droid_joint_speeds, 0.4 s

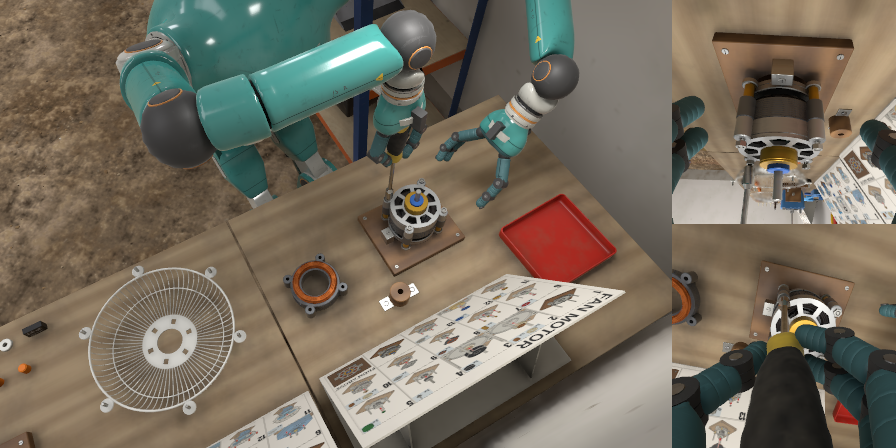R joints 142 48 -84 93 119 -93 -18, 462 -20 253, 1 0 -100, -4 100 0, 15, tips 0 -17 145, 12 15 146, -12 16 146. L joints 123 70 -98 91 -41 62 19, 533 111 125, -12 -56 -82, 97 -23 1, 105, tips 0 61 146, 12 -60 147, -12 -61 147. Torso joints 386. Base. Camera 777 -405 930, -37 29 -88, 66 75 -3

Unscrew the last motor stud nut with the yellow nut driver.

[0.25, 0.02, -0.36, 0.02, 0.20, 0.22, 2.12, 1.00, 0.000, 0.000, 0.000, 0.000, 0.000, 0.000, 0.000, 0.000, 0.000, 0.00, 0.00, 0.00, 0.00, 0.00, 0.00, 0.00, 0.16, 0.000, 0.000, 0.000, 0.000, 0.000, 0.000, 0.000, 0.000, 0.000, 0.000, 0.000, 0.000, 0.000]
